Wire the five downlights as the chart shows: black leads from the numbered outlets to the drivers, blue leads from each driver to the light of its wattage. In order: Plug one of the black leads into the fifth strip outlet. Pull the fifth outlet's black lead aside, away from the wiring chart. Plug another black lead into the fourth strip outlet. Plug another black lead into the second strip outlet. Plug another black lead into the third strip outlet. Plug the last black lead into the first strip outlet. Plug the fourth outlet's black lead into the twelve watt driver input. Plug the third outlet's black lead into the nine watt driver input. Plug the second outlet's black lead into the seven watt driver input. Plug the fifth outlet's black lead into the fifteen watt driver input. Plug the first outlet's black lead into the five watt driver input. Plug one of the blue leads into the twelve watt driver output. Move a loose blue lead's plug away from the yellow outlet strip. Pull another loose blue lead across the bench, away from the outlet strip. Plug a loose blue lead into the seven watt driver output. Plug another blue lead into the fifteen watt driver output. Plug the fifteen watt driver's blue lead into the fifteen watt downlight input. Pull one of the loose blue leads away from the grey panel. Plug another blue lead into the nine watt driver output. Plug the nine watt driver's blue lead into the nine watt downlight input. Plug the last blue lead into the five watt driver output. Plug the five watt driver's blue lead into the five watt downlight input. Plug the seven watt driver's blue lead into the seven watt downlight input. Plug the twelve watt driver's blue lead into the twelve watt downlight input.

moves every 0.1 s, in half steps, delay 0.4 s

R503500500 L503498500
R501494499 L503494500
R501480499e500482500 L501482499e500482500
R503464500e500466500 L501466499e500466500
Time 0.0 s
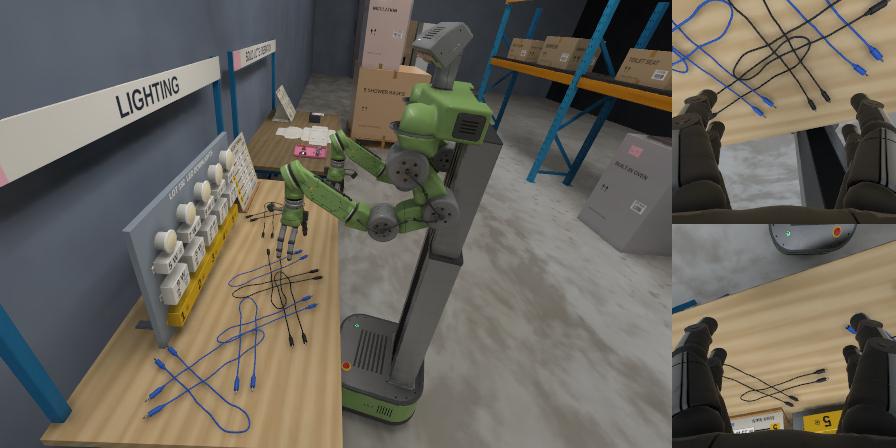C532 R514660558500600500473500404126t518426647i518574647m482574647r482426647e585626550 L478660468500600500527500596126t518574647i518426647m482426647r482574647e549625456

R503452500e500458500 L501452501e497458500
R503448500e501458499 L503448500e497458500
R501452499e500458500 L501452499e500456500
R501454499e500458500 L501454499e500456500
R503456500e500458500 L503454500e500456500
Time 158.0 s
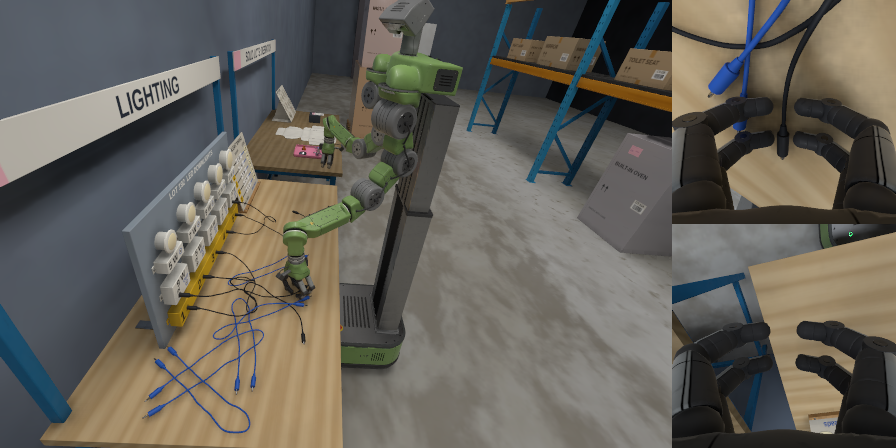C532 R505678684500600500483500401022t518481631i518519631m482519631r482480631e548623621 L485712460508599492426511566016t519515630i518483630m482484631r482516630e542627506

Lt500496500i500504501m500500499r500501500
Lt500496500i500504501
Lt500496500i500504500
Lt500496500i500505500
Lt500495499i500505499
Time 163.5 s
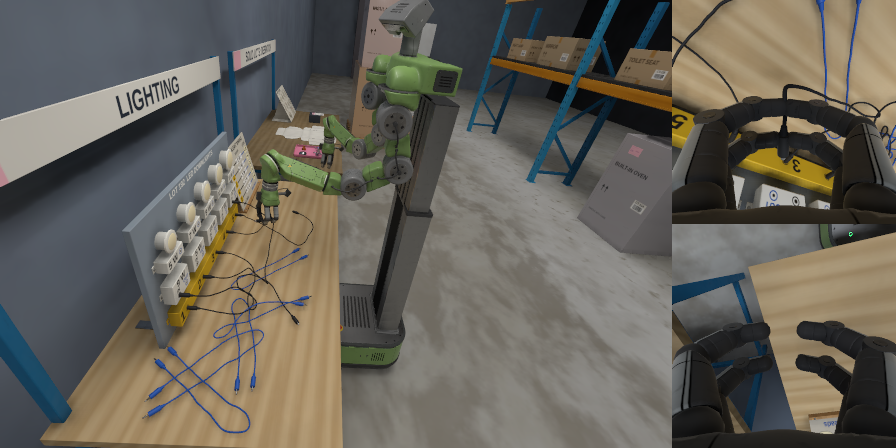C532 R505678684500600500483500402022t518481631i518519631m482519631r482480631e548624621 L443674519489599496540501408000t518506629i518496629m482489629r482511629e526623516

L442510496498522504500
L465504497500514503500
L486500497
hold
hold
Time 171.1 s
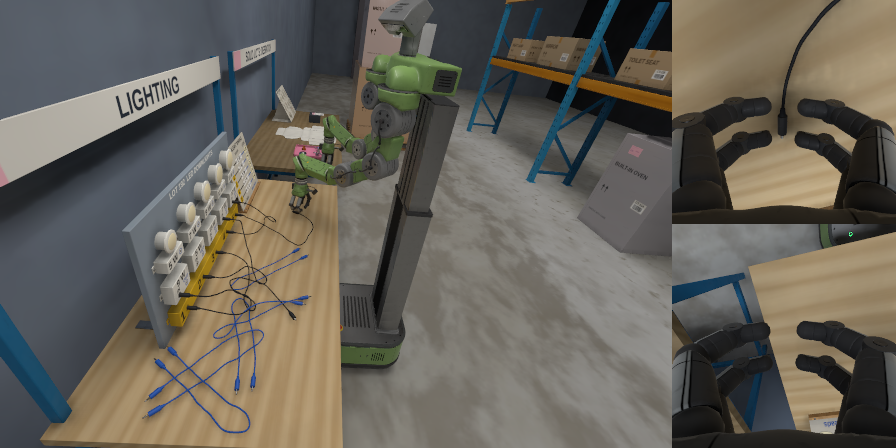C532 R505678684500600500483500401022t518481631i518519631m482519631r482480631e548624621 L475703599501600500455500411022t518519630i518481630m482481631r482519630e526625544

L501530499
L501526499
L501520499500500503500
L501516499
L503512500
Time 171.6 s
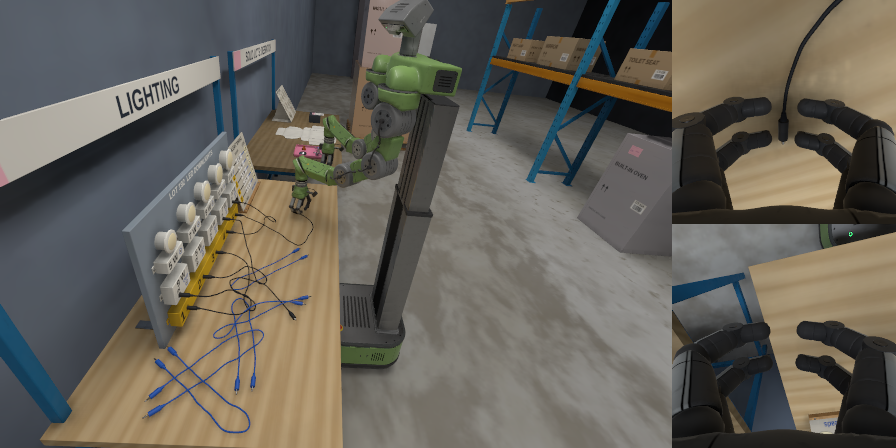C532 R505678685500600500483500402022t518481631i518519631m482519631r482480631e548624621 L475708599501600500455500411022t518519630i518481630m482481631r482519630e525626545

hold
hold
Lt500498500i500502500m500502500r500498500
Lt500496500i500504500m500505500r500495500
hold
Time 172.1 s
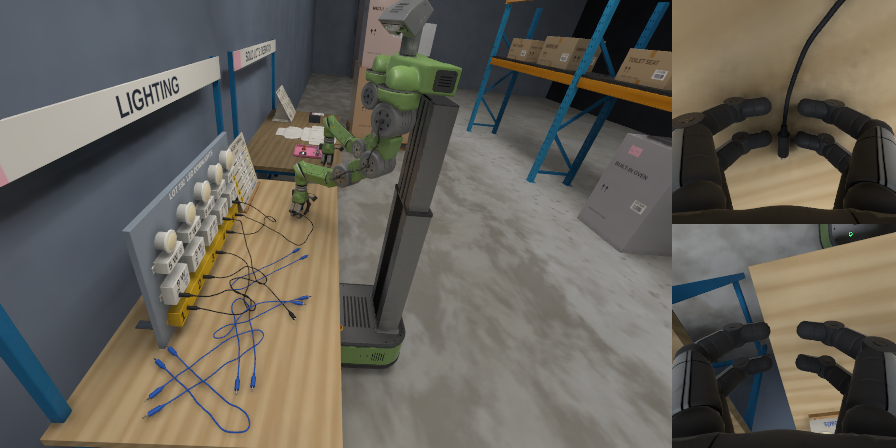C532 R505678685500600500483500401022t518481631i518519631m482519631r482480631e548624621 L475713600500600500455500411022t518519630i518481630m482481630r482519630e525627546

Lt500496500i500504500m500504500r500495500
Li500504501m500504501r500495501
Lt500497501i500504501m500504501
Lt500497500i500504500m500500501r500501500
Lt500496500i500505500m500499500r500501500
Lt500496500i500505500
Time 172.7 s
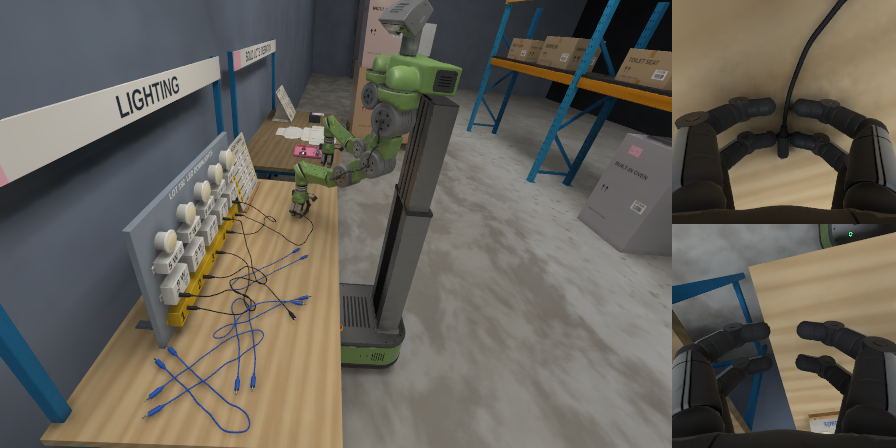C532 R505678685500600500483500401022t518481631i518519631m482519631r482480631e548624621 L475713600500600500455500411013t518514630i518485630m482486630r482514630e525627546

Lt500496500i500505500
Lt500496500i500505500
Lt500496500i500505500
Lt500496500i500505500
Lt500500499i500502499m500501499r500499499
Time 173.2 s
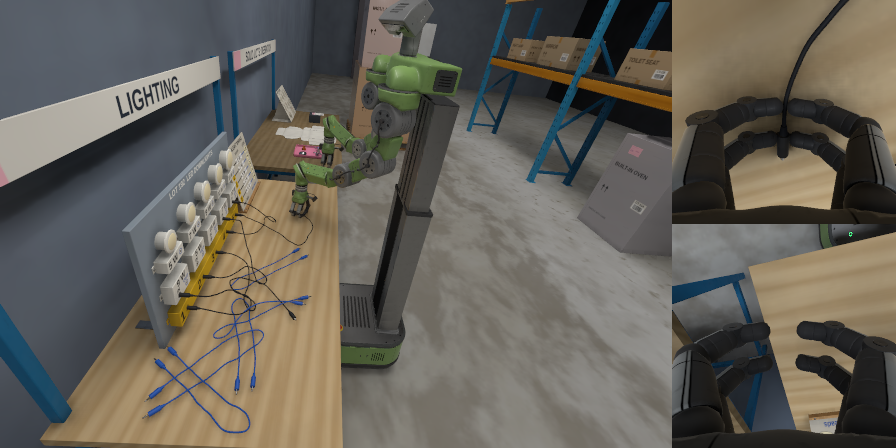C532 R505678685500600500483500401022t518481631i518519631m482519631r482480631e548624621 L475713600499600500455500411002t518510630i518492630m482486630r482513631e525627546

Lt500494496i500510494m500510495r500490495
Lt500489491i500518487m500518489r500481489
Lt500485489i500523482m500523485r500477485
L503494497i500522483m500521486
L501484499i500521484r500480486
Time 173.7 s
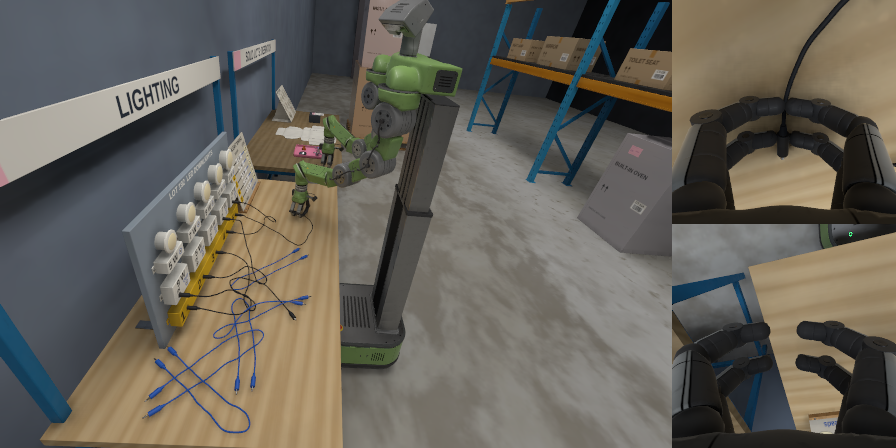C532 R505678685500600500483500402022t518481631i518519631m482519631r482480631e548624621 L475713600500600500455500411000t518508631i518493631m482486630r482513631e525626546

L500476500m500520487
L501472499
L501470499
L501474499
L501484499
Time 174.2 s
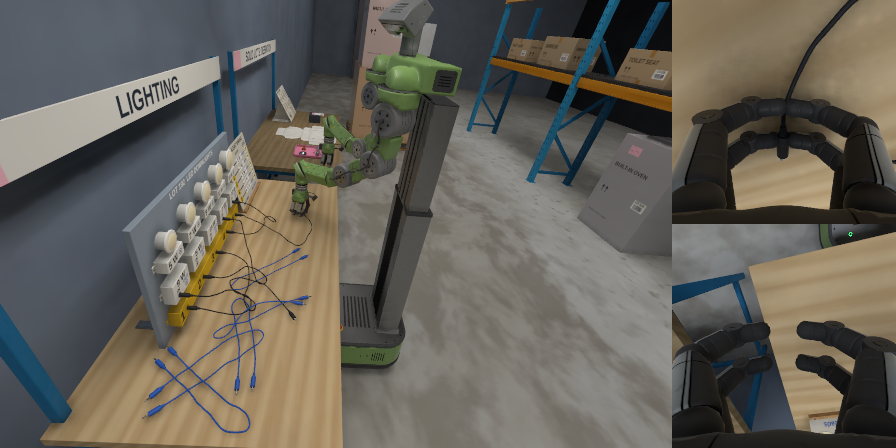C532 R505678685500600500483500401022t518481631i518519631m482519631r482480631e548624621 L475711600500600500455500411000t518507630i518495630m482489629r482511629e525626545

hold
hold
hold
hold
hold
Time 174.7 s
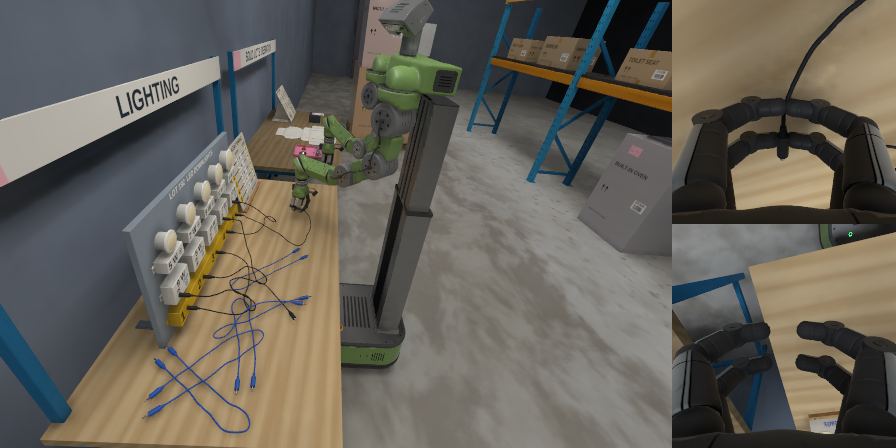C532 R505678685500600500483500401022t518481631i518519631m482519631r482480631e548624621 L475705600500600500455500411000t518507630i518495630m482489629r482511629e526626544

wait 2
L501476499
L501450499
L501420499501498501500
L501400499500496500500
L499392490500496500500
L497396476500494500500
L490420444499492501500
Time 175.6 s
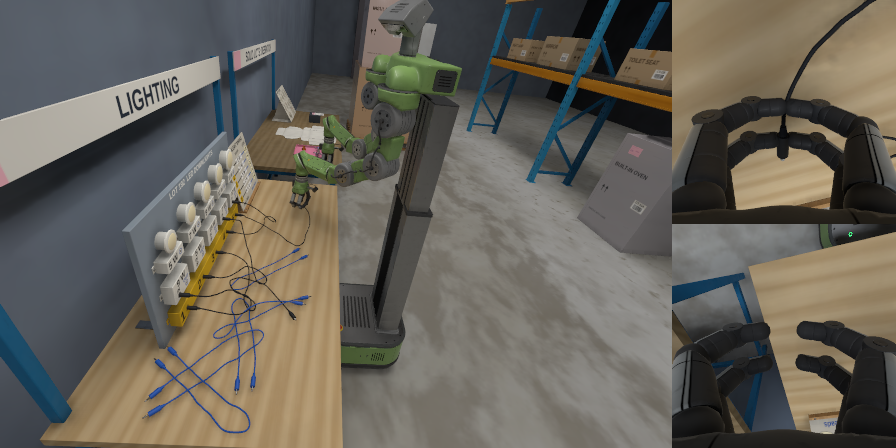C532 R505678685500600500483500401022t518481631i518519631m482519631r482480631e548624621 L475698600499600500455500411000t518507630i518495630m482489629r482511629e527625544

L483446416499490501500
L478472398501488501500
L477492391501488501500
L477500389499490501500
L477502389497490503500
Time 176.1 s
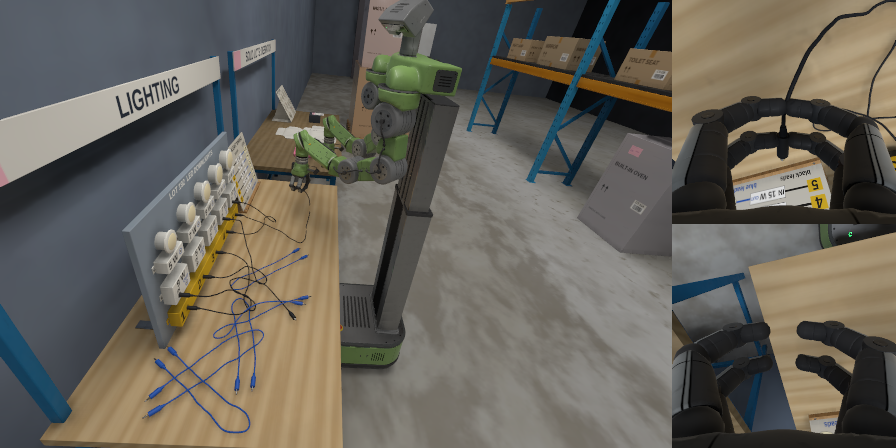C532 R505678685500600500483500401022t518481631i518519631m482519631r482480631e548624621 L473673592497600501460500408000t518507630i518495630m482489629r482511629e530619539

L477502391498488504500
L477502391500488503500
L478500390500490503500
L478500390498490504500
L478500390498488504500
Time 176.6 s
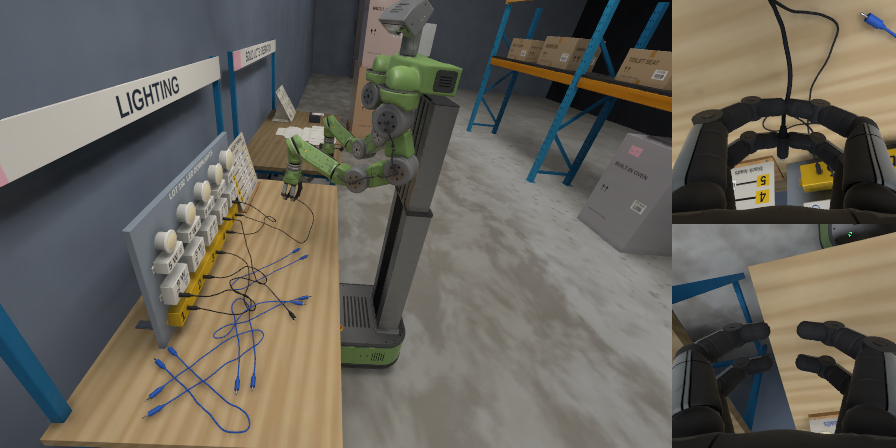C532 R505678684500600500483500401022t518481631i518519631m482519631r482480631e548624621 L466671562495600502470500405000t518507630i518495630m482489629r482511629e535620525

L478502390500488503500
L477500391498490504500
L477500391498490504500
L477500391498488504500
L475502390498488504500
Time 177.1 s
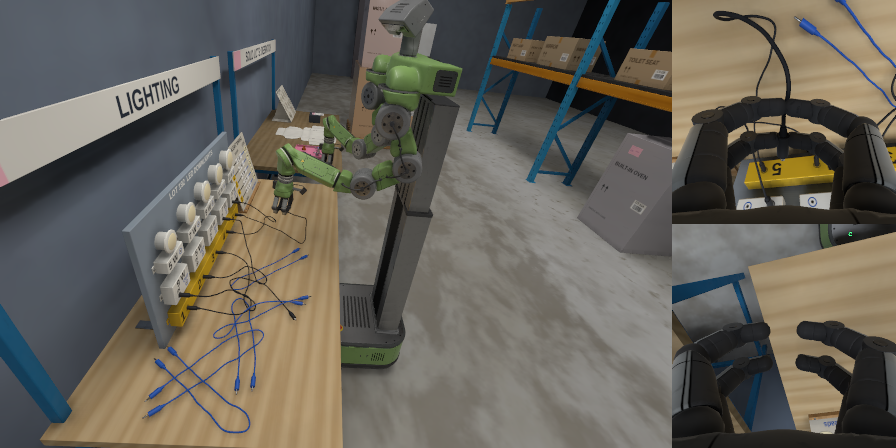C532 R505678684500600500483500401022t518481631i518519631m482519631r482480631e548624621 L459671530492600503481501402000t518507630i518495630m482489629r482511629e539623516

L474502391498490504500
L469502395498490504500
L449506408497490503500
L427510426497490503500
L410514455498492504500
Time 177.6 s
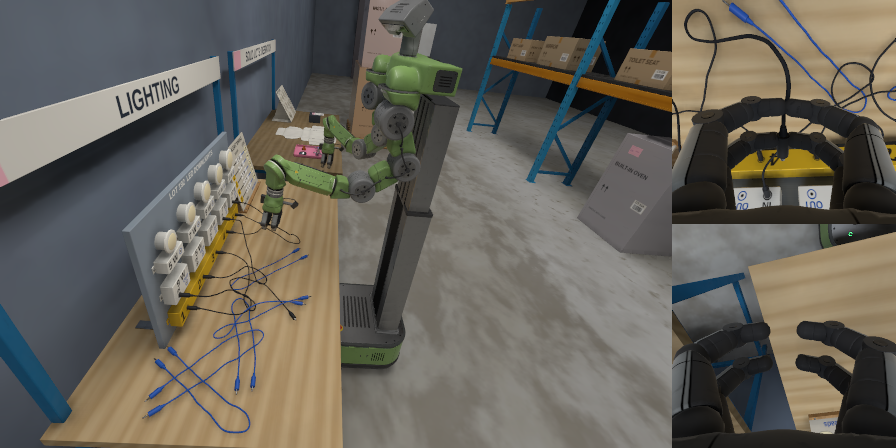C532 R505678684500600500483500401022t518481631i518519631m482519631r482480631e548624621 L453672503489599502490501401000t518507630i518495630m482489629r482511629e536623512

L400516480
L405516494497496503500
L419512501
L443508503498498504500
L464504503
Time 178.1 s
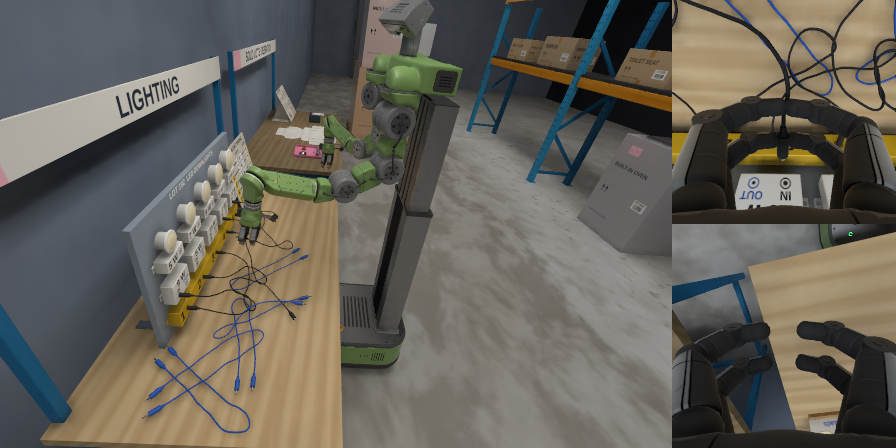C532 R505677684500600500483500401022t518481631i518519631m482519631r482480631e548624621 L434675484488599501498501400000t518507630i518495630m482489629r482511629e519620504

L483500502
L496498501
hold
hold
hold
